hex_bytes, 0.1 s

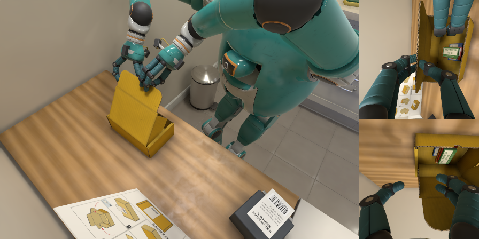R -192 487 529, -31 83 -47, 83 0 -55, 63, tips 0 -39 139, 12 42 143, -12 42 142. L -99 423 448, -68 59 -43, 38 79 48, 0, tips 0 6 144, 12 -8 147, -12 -7 146. Base. Camera 655, 1 80 60, 100 -1 0

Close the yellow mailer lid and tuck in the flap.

8047B17E07328216AD61A80080080080080E80180080E802800800800800800800FFF800800800800800800800800800800800800
